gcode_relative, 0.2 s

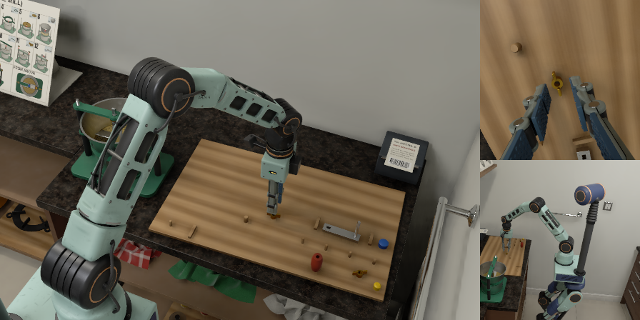R 516 -212 886, 0 -1 -100, 100 5 0, 29. Base. Camera -432 -477 2013, 66 25 -71, 38 -92 2

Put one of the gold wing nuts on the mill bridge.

G91 G1 X-1.9 Y-0.6 Z-8.1 A0.0 B0.0 C1.0 S28.7
